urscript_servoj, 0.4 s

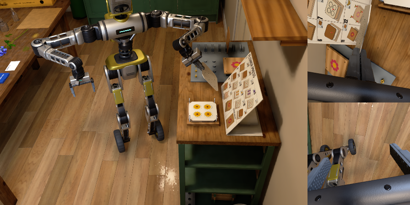R joints 91 89 -98 131 -95 85 -137, 299 -340 124, 0 0 -100, 0 -100 0, 110. L joints 87 55 -84 109 54 -112 22, 473 354 211, 24 57 -78, -32 -72 -62, 0. Torso joints 459. Base. Camera 1783 -289 1253, -72 18 -67, 31 95 -8
servoj([1.5909, 1.5533, -1.7124, 2.2944, -1.6513, 1.4799, -2.3960]) # right
rq_move(0) # right
servoj([1.5142, 0.9609, -1.4610, 1.9031, 0.9481, -1.9527, 0.3804]) # left
rq_move(254) # left
set_torso([0.459])
set_base([0.000, 0.000, 0.0000])

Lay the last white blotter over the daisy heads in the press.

servoj([1.5889, 1.5540, -1.7122, 2.2943, -1.6519, 1.4778, -2.3968]) # right
servoj([1.6603, 0.5505, -1.8579, 1.6075, 0.8987, -1.8868, 0.5986]) # left
set_base([0.000, 0.000, -0.0002])
